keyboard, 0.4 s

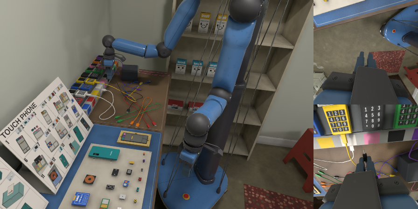R -240 686 1309, -1 100 0, 2 0 100, 11. L 169 679 586, 0 100 0, 50 0 87, 13. Base. Camera 792, 4 55 83, 100 -8 0

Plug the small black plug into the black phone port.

R> a26 f7 w24 e4 x11
